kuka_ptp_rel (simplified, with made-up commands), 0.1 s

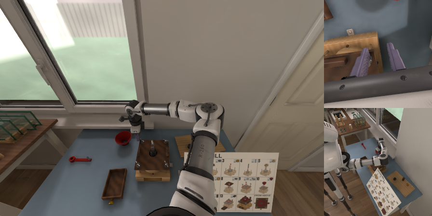R joints 21 101 -102 102 -81 76 -25, 683 245 156, 0 0 -100, 97 24 0, 37. Torso joints 678. Base. Camera 255 16 725, 79 15 -60, 18 -98 0

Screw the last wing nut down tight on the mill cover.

PTP_REL {A1 0.99, A2 0.01, A3 0.04, A4 -0.11, A5 -0.39, A6 -0.12, A7 -2.94}
GRIP(36.0)
